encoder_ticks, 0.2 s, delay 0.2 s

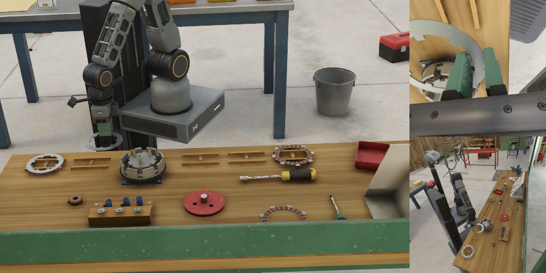R joints 101 7 135 -1 37 -128, -3 -304 913, -1 -1 -100, -46 89 0, 18. Torso joints 474. Base. Camera 1025 -1490 1740, -43 76 -49, 88 47 -4
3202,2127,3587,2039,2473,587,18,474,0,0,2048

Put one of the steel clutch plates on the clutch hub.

3016,2097,3628,2048,2462,764,0,474,0,0,2048
